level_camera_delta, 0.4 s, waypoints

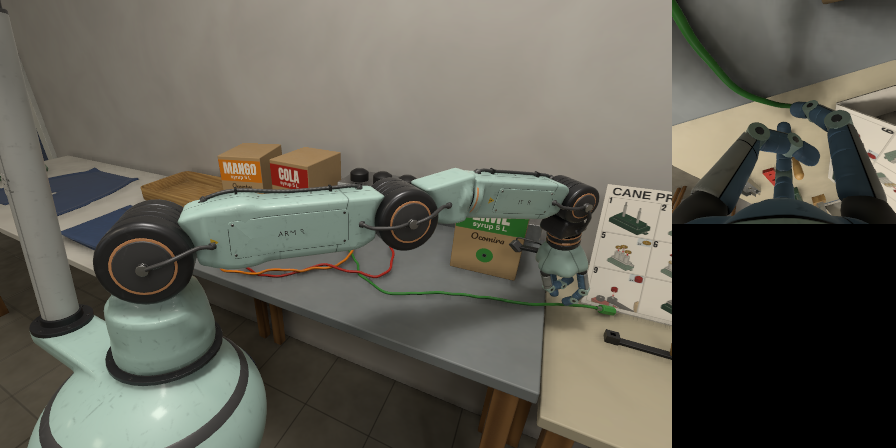R 484 510 643, 20 98 7, 93 -21 29, 26, tips 0 29 103, 15 8 147, -15 9 147. Base. Camera 532, -1 44 90, 100 2 0

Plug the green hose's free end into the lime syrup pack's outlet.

R498526500500500500500t500500500i500500500m500500500 B500500500
